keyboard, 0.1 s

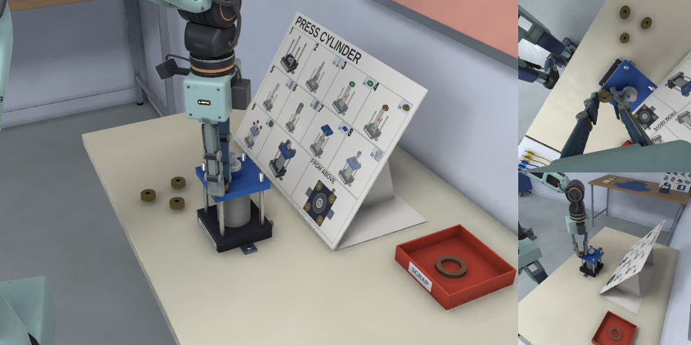R -69 533 828, 0 100 0, 23 0 97, 27. Base. Camera 1474, -1 54 84, 100 1 0

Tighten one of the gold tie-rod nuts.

> e13 x27
